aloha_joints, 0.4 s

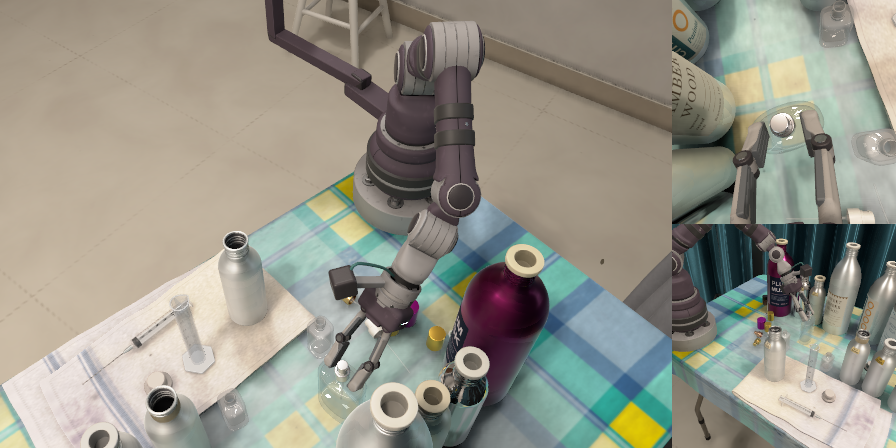R joints -49 43 3 97 30 12 -145, 306 207 99, 60 1 -80, 3 -100 1, 27. Camera 528 435 737, -42 -48 -77, -76 65 1
[-0.863, 0.744, 0.046, 1.700, 0.518, 0.215, -2.526, 0.30]

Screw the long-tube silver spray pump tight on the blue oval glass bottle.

[-0.693, 0.841, 0.048, 1.278, 0.307, 0.771, -2.707, 0.30]
